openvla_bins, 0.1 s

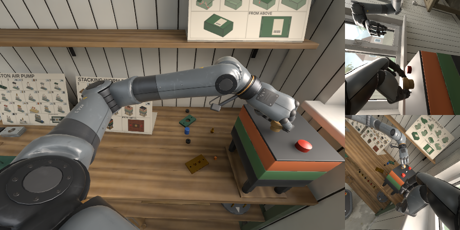R 397 156 94, 0 74 67, -17 -66 73, 24, tips 16 26 124, 25 67 124, 6 67 125, -13 40 66. L 310 21 410, 67 39 63, -49 -40 77, 17, tips 16 -22 123, 25 -67 125, 6 -45 64, -14 -43 57. Base. Head 30 42. Camera 618, 0 -74 -67

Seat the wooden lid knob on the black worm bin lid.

128 128 128 128 128 128 64 128 128 128 128 128 128 128 128 128 128 128 128 128 128 128 128 128 128 4 128 128 128 128 128 128 128 128 128 128 128 128 128 128 128 128 128
